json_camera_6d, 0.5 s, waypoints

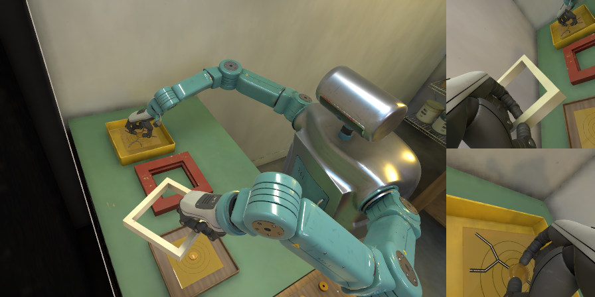R -330 -50 1081, -15 73 67, -96 -27 8, 12, tips 18 28 107, 18 64 108, 6 45 63. L -49 159 528, -17 72 68, 85 45 -26, 0, tips 18 -35 106, 18 -58 109, 6 -35 74. Base. Camera 782, 16 -72 -68
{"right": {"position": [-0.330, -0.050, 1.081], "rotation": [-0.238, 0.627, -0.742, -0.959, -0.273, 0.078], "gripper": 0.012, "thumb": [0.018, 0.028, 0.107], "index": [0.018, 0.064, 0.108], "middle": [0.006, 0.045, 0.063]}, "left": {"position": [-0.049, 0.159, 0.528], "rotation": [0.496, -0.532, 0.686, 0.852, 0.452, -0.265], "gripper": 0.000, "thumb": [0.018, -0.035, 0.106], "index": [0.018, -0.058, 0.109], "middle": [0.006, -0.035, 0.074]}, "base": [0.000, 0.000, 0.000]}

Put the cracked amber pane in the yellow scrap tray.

{"right": {"position": [-0.334, -0.033, 1.097], "rotation": [-0.237, 0.621, -0.747, -0.959, -0.272, 0.078], "gripper": 0.000, "thumb": [0.016, 0.035, 0.102], "index": [0.020, 0.053, 0.102], "middle": [0.006, 0.045, 0.063]}, "left": {"position": [-0.049, 0.159, 0.528], "rotation": [0.496, -0.532, 0.686, 0.852, 0.453, -0.264], "gripper": 0.000, "thumb": [0.020, -0.050, 0.097], "index": [0.022, -0.042, 0.098], "middle": [0.006, -0.035, 0.074]}, "base": [0.000, 0.000, 0.000]}
